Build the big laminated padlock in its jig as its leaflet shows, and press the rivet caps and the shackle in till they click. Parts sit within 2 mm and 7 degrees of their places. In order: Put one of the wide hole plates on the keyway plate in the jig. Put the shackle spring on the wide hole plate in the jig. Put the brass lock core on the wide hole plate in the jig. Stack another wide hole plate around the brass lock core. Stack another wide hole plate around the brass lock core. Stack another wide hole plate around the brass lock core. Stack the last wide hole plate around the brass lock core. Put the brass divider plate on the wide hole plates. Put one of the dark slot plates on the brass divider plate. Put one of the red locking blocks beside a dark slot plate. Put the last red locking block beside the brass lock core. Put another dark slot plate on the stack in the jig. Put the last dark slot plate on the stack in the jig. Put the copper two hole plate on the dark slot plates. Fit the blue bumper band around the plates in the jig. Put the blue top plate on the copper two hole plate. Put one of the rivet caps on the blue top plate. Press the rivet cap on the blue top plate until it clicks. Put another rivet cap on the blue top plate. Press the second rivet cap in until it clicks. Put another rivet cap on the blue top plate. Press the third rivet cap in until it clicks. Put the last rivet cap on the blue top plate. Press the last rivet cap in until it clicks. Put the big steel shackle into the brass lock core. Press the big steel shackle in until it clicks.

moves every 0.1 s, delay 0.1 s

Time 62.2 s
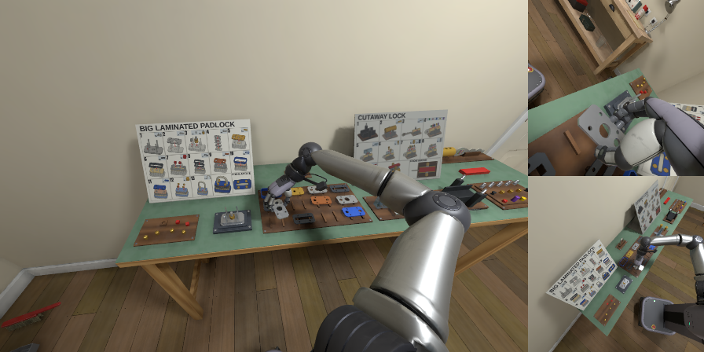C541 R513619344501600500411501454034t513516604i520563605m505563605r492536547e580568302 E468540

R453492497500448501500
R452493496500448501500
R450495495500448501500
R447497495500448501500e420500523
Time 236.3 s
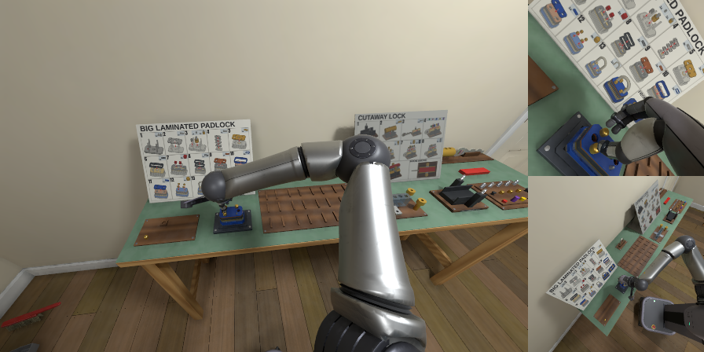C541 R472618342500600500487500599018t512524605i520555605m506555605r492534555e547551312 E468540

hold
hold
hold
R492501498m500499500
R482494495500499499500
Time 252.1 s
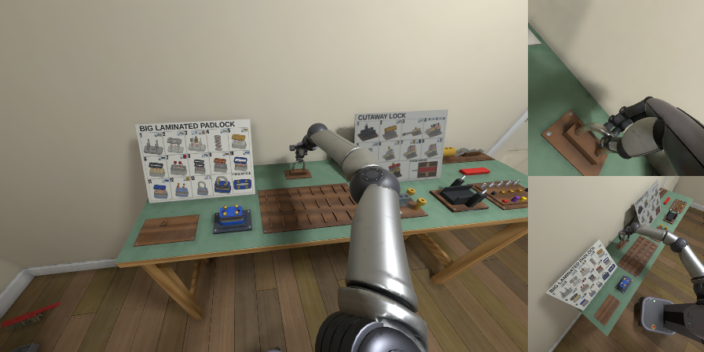C541 R542617410500600500487500599005t512530605i520548606m506549605r492534552e561569313 E468540

R480465479t502514495r500500498
R467469466501500500500e525481483
R457476456r500500498e528485481
R451482450502500500500
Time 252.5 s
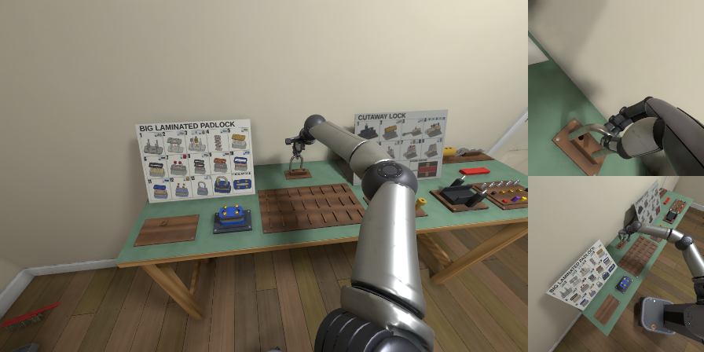C541 R533607400500600501487499599005t512531605i520548606m506549605r492534550e568563309 E468540

R449486448
R448487446502500500500m499493497r500501498
R448488446502500501500
R447488446
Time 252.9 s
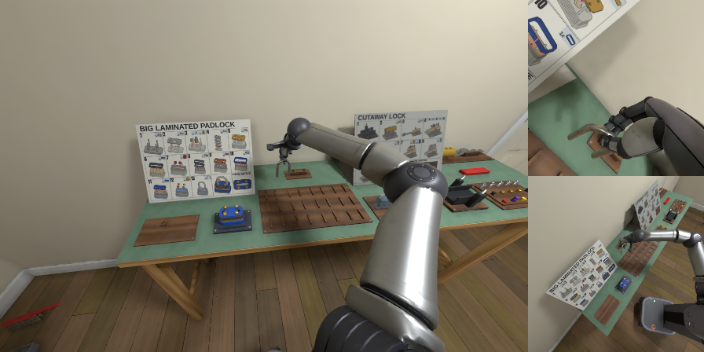C541 R519604385500600503487497599005t512531605i520548606m505549605r492535548e573560305 E468540

R447489447502500501500e497489497
R447489447r500501499
R448489447502500500500
R448489447
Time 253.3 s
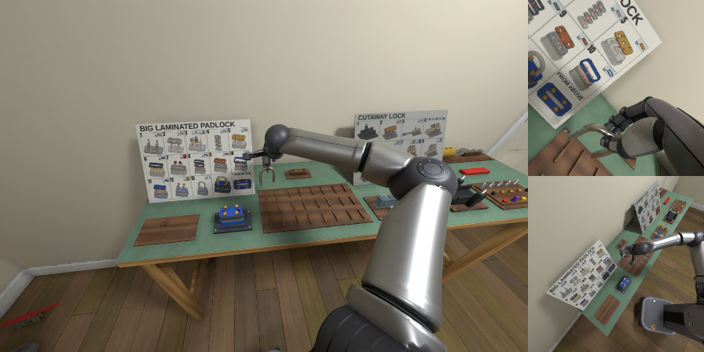C541 R502601369499600506487494599005t512531605i520548606m505549605r492536547e571555304 E468540

R447491446502500500500
R448495447e472478503
R449499448e468479504
R454503453e467482504
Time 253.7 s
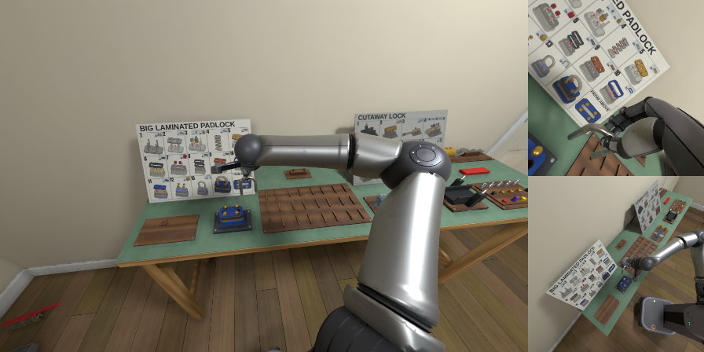C541 R485599350499600508487492599005t512531605i520548606m505549605r492536547e563548305 E468540

R462504461e470485503
R473504471501499500500
R484502483
hold
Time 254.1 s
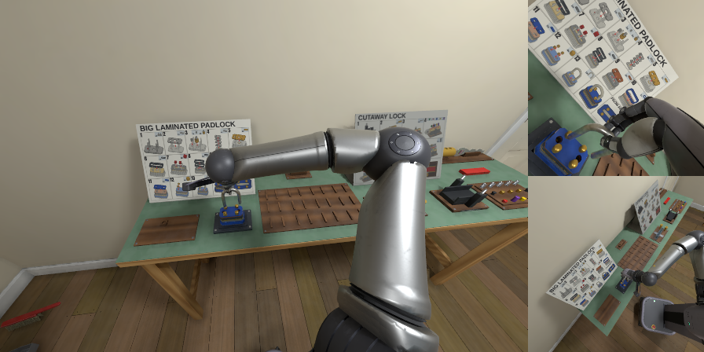C541 R477600342499600508487492599005t512531605i520548606m505549605r492536547e555543305 E468540

R497499497500500500500
hold
hold
hold
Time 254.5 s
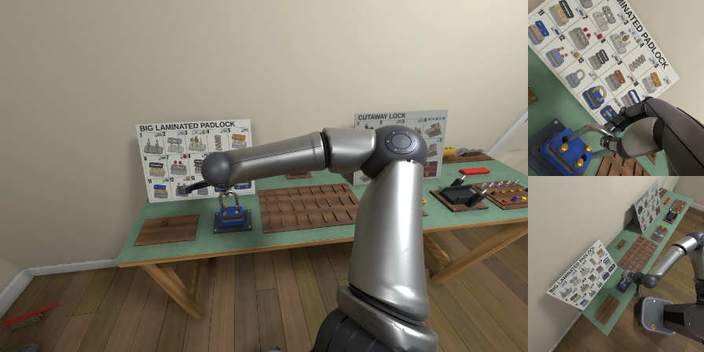C541 R476600341499600508487492599005t512531605i520548606m505549605r492536547e554543305 E468540

R500499499
hold
R501500499500501501500
R501500499501502502500
R501503499
R500506499
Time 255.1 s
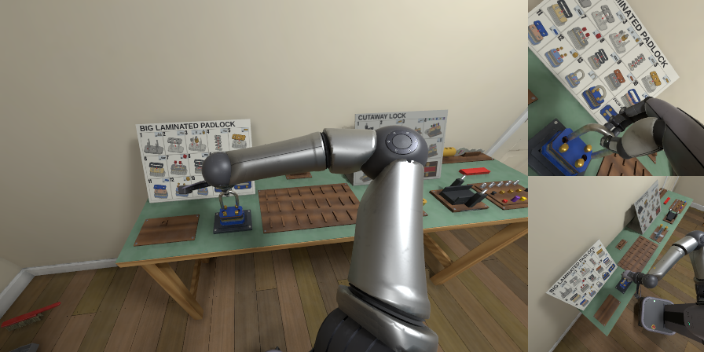C541 R476601341498600509488491599005t512531605i520548606m505549605r492536547e554543305 E468540

R500509499
R499510499
R499507499
hold
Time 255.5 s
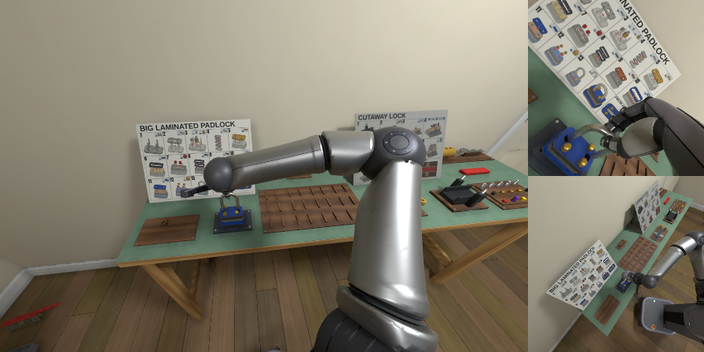C541 R476604341498600509489491599005t512531605i520548606m505549605r492536547e554544306 E468540

hold
hold
R499499499500500499500
R499500498
R499501498
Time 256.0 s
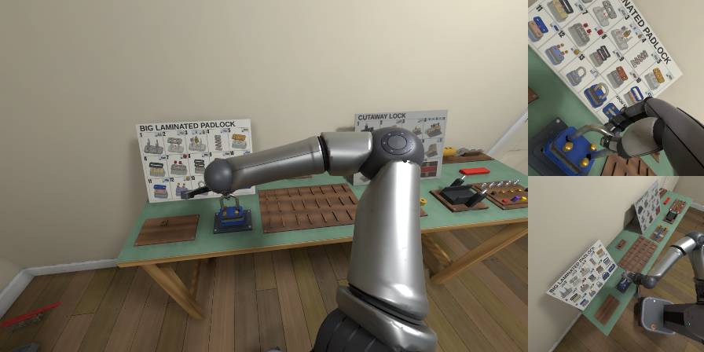C541 R476604341498600509489491599005t512531605i520548606m505549605r492536547e553544306 E468540

R499502498
R500503499
R500503499
hold
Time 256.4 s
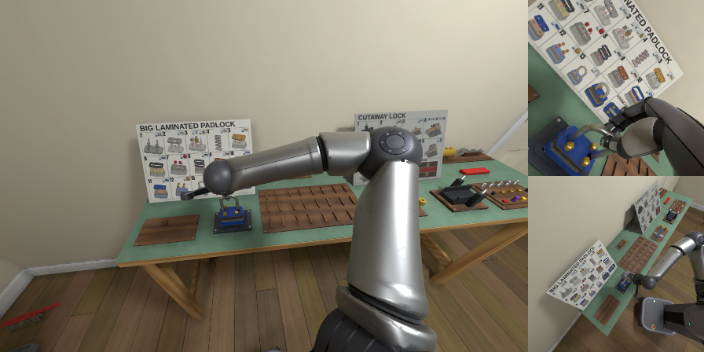C541 R476605341498600509489491599005t512531605i520548606m505549605r492536547e553544306 E468540

hold
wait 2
R499500499
R499502499
R499504499
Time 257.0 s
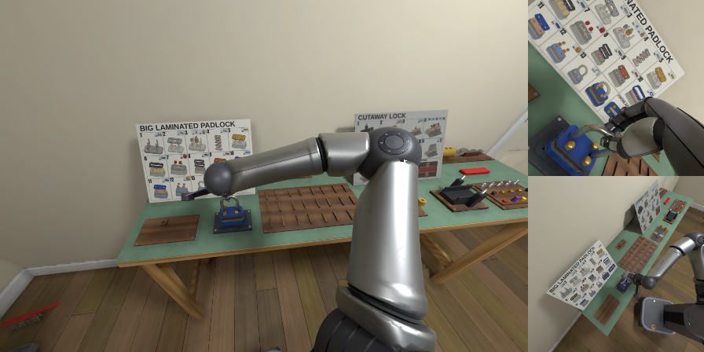C541 R476606341498600509489491599005t512531605i520548606m505549605r492536547e553544306 E468540

R499505499
R499505499t502513496i498491497
R499506499
R500506499
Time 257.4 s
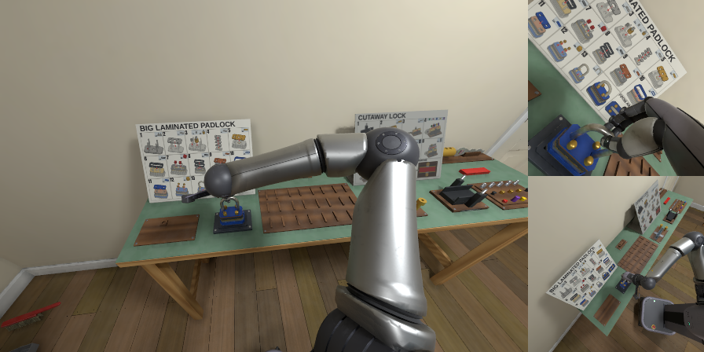C541 R476608341498600509489491599005t512530605i520548606m505549605r492536547e553545307 E468540

R500507499
R500507499
R499507499
R499506498
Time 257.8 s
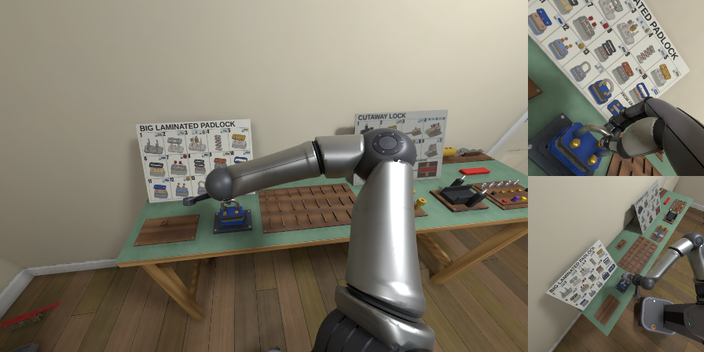C541 R476610341498600509489491599005t512530605i520548606m505548605r492536547e552546307 E468540

hold
hold
hold
Rt502510497i499494498m500495498
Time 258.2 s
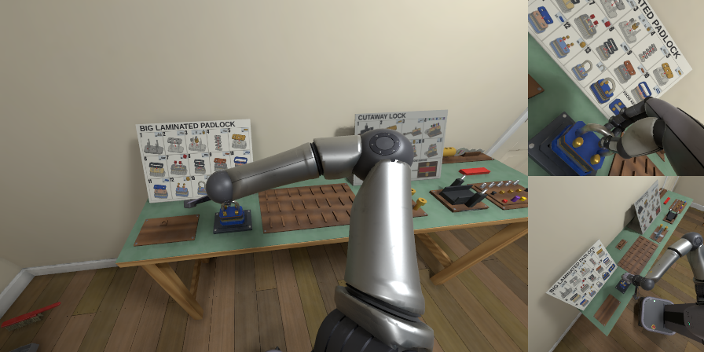C541 R476611341498600509489491599008t512529605i520549606m505550605r492536547e552546307 E468540

Rt500503499i500498499m500498499
Rt500499500i500501500m500501500
Rt500498500i500502500m500502500
Rt500497500i499503500m500503500
Rt500495500i500504500m500504500
Rt500494500i500506500m500506500r500499504
Rt500496500m500504500r500498505
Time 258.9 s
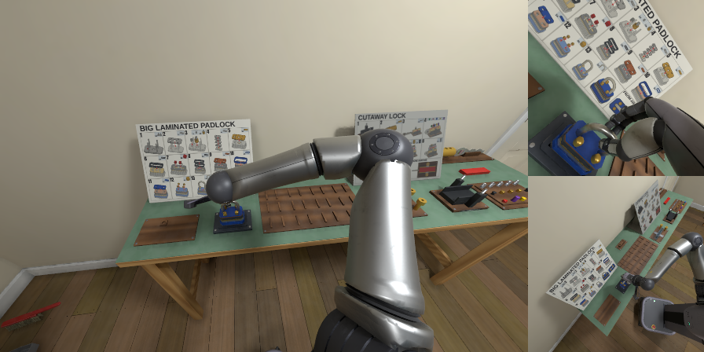C541 R476612341498600509489491599016t512525605i520553606m505554605r492536547e552546308 E468540

Ri500502500m500502500r500498506
Rr500499505
hold
R499495500r500500502
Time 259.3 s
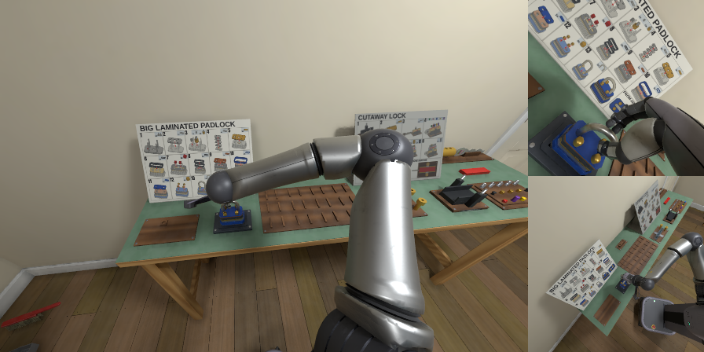C541 R476612341498600509489491599020t512523605i520555606m505556605r492534554e552546308 E468540

R499490500499500499500r500500501
R499486501497499499500
R499485503495499499500
R500488507494499499500
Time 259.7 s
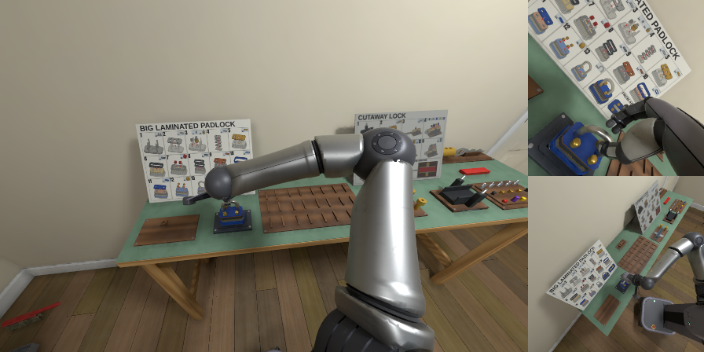C541 R476608342499600506488494599020t512523605i520555606m505556605r492534555e552545307 E468540

R500493510494499499500
R500497511495499499500
R499499510
hold
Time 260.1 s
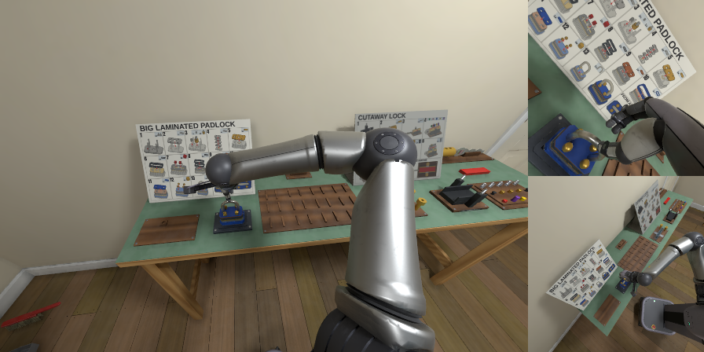C541 R476607345500600501487500599020t512523605i520555606m505556605r492534555e552545307 E468540

hold
R500502500e501505503
R500504500
R500507499
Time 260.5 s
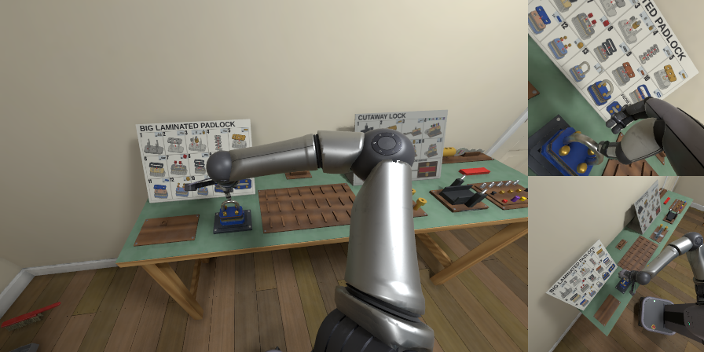C541 R476608346500600500487500599020t512523605i520555606m505556605r492534555e552546308 E468540

R499507499
R499509499
R499511500t501501499i500500499
R499512501
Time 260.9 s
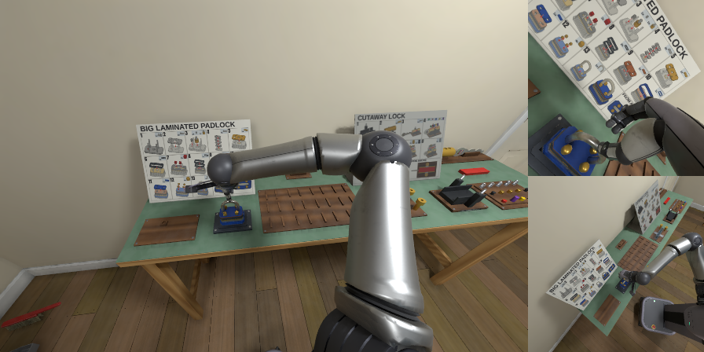C540 R476609346500600500487500599021t511522605i520555606m505556605r492534555e552547309 E468540

R500513501
Rt502502500
Rt503502500
R500511501t503502501
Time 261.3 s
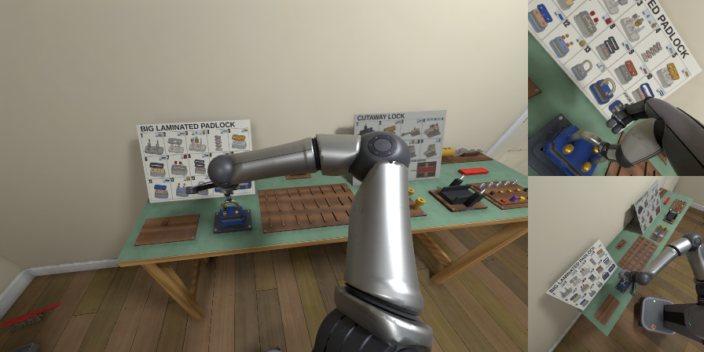C540 R476610346500600500487500599020t511523604i520555605m505556605r492534555e552547309 E468540

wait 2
R499509502t504502501
Rt504502501
hold
R499508502t504502501
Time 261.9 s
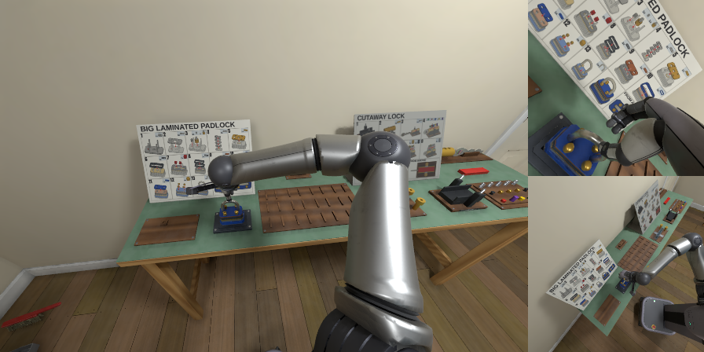C540 R476610346500600500487500599020t511523604i520555605m505556605r492534555e552547310 E468540

R499498502t505502501
R499486501t505497501i500505501m500504500
R499470494t505487500i500513500m500513500
R500456483t504476499i500521500m500521500
R502453466t499472499i500526500m500526500e512484485
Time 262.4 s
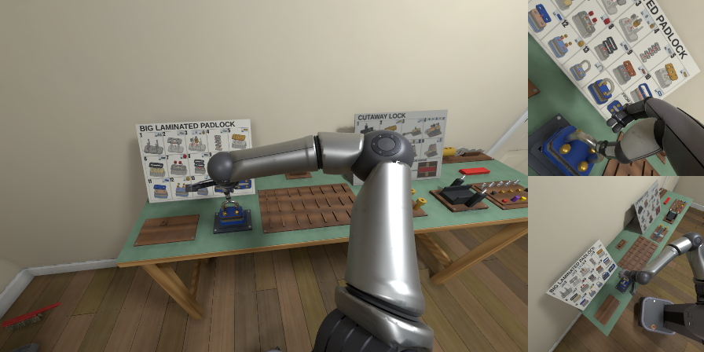C541 R476605344500600500487500599033t516517605i520563606m505563606r492534555e553544306 E468540

R504458456t497476498i500520500m500523500e513485485
R505468456t496487498
R504477464i500505498m500507499
R502486476
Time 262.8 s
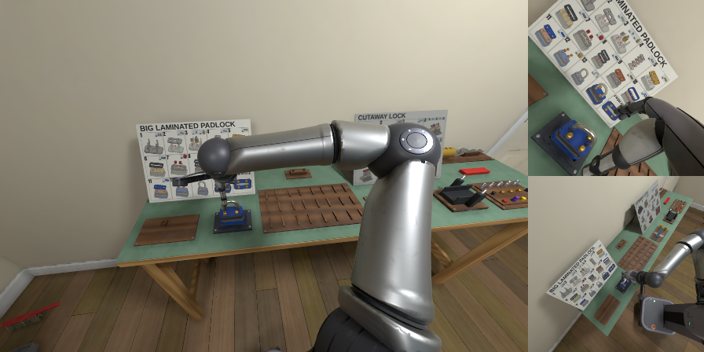C541 R478592333500600501487500599080t513490604i520586605m506589606r492534555e557540302 E468540

hold
hold
hold
hold
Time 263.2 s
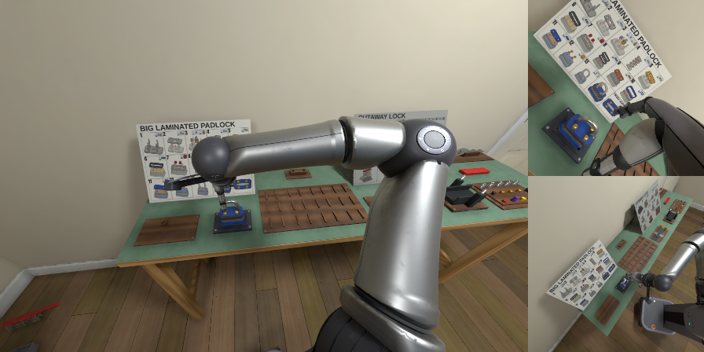C541 R478590329500600500487500599080t513490603i520585605m506590605r492534555e557539301 E468540

hold
hold
hold
hold
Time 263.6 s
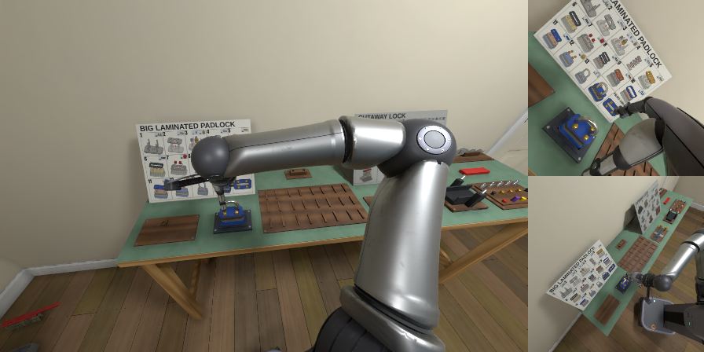C541 R478590328500600500487500599080t513490603i520585605m506590605r492534555e557539301 E468540

hold
hold
hold
hold
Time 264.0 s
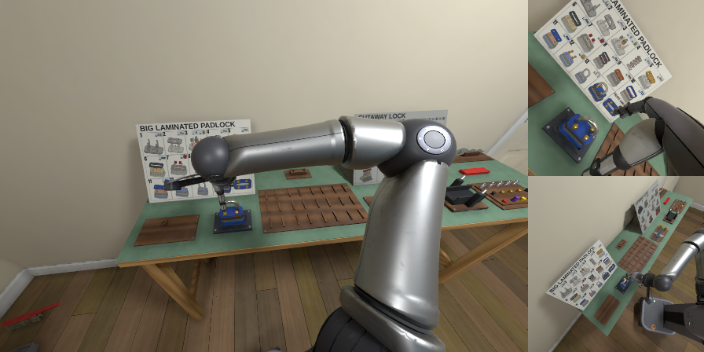C541 R478590328500600500487500599080t513490603i520585605m506590605r492534555e557539301 E468540

done
